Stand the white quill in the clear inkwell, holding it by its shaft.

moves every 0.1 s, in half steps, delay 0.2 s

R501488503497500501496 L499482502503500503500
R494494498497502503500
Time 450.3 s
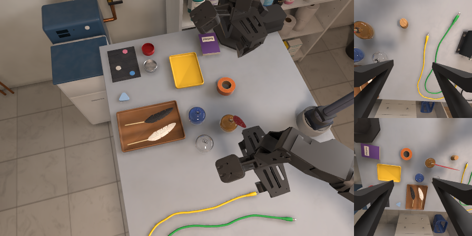C567 R539622349500600501533501406066 L551652278501600499532499405066

R485502489495504507494
R468512478495508511500
R452526464495512517496
R434540452492514523500
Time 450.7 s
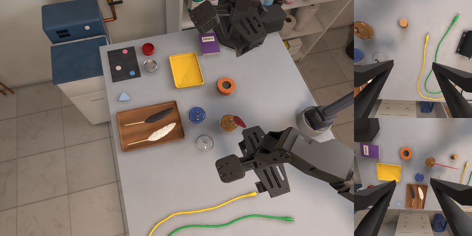C567 R538622349499600501533501406059 L551652278501600499532499405066

R415550439490514528496
R400556433488514532500
R393560430489512535496
R391556429487510536500
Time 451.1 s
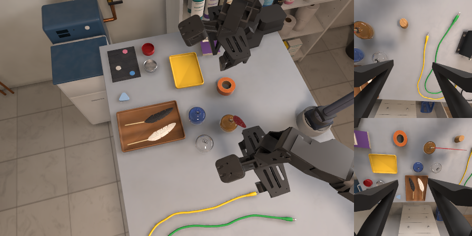C567 R526631339485599498525501403051 L551652278501600499532499405066

R392552427487506536496
R391548425486504538500
R392546427485502539497
R394548428485500539500
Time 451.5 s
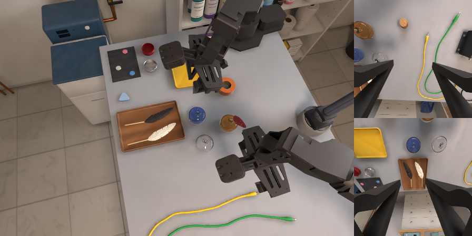C567 R509643329468594494521501402043 L551652278501600499532499405066

R396550429485496539496
R399558431486494538500
R405566433487494536496
R413576439488492532500
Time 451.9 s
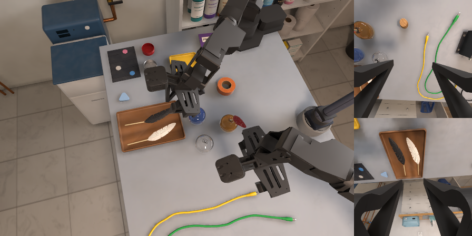C567 R496652319452587490521500402036 L551652278501600499532499405066

R423584445490492528496
R438586456491492522500
R455584468493494517500
R470576478
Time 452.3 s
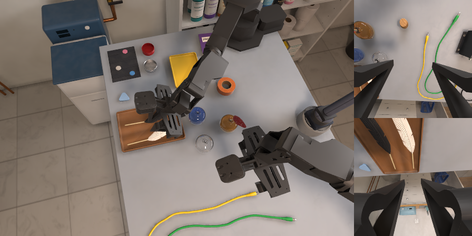C567 R482669309439577484525499403028 L551652278501600499532499405066

R481564488499496508500
R489548491
R492532494
R493518497
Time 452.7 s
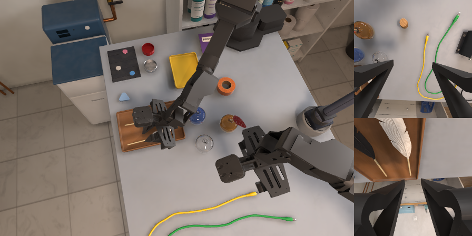C567 R479682307436574482527500404028 L551652278501600499532499405066

R494504498
hold
hold
R496490500
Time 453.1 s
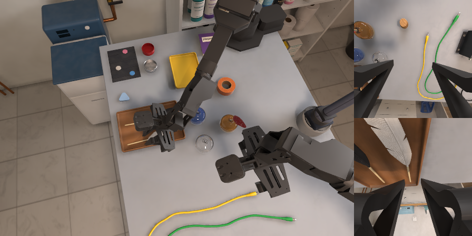C567 R478686306436574482527500404028 L551652278501600499532499405066

R490496502
R487504505
R482512507
R481518509499500502495
R485516509
